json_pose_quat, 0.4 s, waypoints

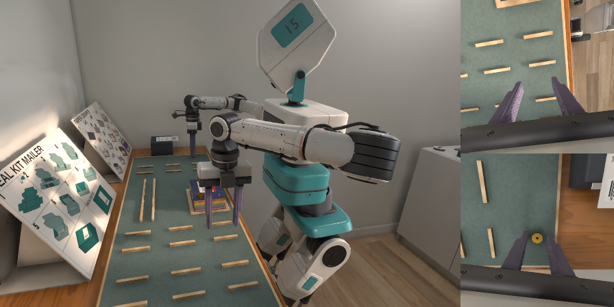R 398 -401 33, 0 0 -100, -12 -99 0, 38. L 380 295 91, 1 0 -100, -100 -2 -1, 60. Base. Camera 503 885 505, -21 -91 -35, -98 21 3
{"right": {"position": [0.398, -0.401, 0.033], "rotation": [0.001, -0.998, 0.060, 0.001], "gripper": 0.038}, "left": {"position": [0.380, 0.295, 0.091], "rotation": [0.000, -0.713, 0.701, -0.003], "gripper": 0.060}, "base": [0.000, 0.000, 0.000]}

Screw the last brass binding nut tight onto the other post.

{"right": {"position": [0.398, -0.402, 0.024]}}
